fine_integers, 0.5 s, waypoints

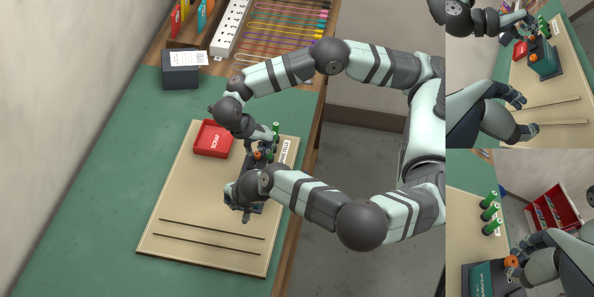R 479 -46 967, 0 0 -100, -78 -63 0, 14, tips 12 25 104, 21 53 105, 5 52 104, -8 36 47. L 471 198 1000, 0 0 -100, -57 82 0, 34, tips 13 -16 104, 20 -62 105, 5 -62 105, -8 -34 55. Base. Camera 265 1357 2236, 16 -73 -66, -97 -23 2
47854,-4595,96688,-28333,13513,7,1435,1209,2533,10413,2091,5269,10498,490,5189,10450,-841,3573,4728,47051,19803,99996,-9469,29949,41,3359,1282,-1597,10416,1961,-6216,10519,538,-6216,10525,-831,-3387,5548,0,0,0

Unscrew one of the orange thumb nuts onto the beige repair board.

47797,-4527,97220,-28299,13593,63,53,1509,3833,10013,1929,4514,10257,458,4803,10305,-837,3499,4817,47069,19786,100008,-9469,29946,36,3341,1288,-1522,10435,2007,-6252,10537,535,-6236,10531,-907,-3385,5559,65,71,-4
